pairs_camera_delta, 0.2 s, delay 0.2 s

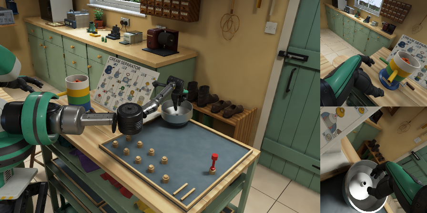R 88 -4 1399, 4 83 55, 25 -54 80, 34, tips 15 23 124, 24 71 126, 6 71 125, -10 40 66, -21 39 60. L -633 -91 1364, 78 50 38, 14 45 -88, 86, tips 15 4 124, 24 -97 125, 6 -97 126, -10 -41 66, -22 -39 60. Base. Camera 738, 5 -89 -45

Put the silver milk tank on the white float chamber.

R: position x=+2 y=+14 z=+14 rotation rx=-0.5 ry=+0.0 rz=+0.0 grip=-1 thumb thumb_x=+0 thumb_y=+0 thumb_z=+0 index index_x=+0 index_y=+0 index_z=-1 ring ring_x=+0 ring_y=+0 ring_z=+0 little little_x=+0 little_y=+0 little_z=+0 | L: position x=+0 y=+0 z=+0 grip=+1 thumb thumb_x=+0 thumb_y=+1 thumb_z=+0 middle middle_x=+0 middle_y=+0 middle_z=+0 ring ring_x=+0 ring_y=+0 ring_z=+0 little little_x=+0 little_y=+0 little_z=+0 | base forward=+0 left=+0 turn_left=+0.0
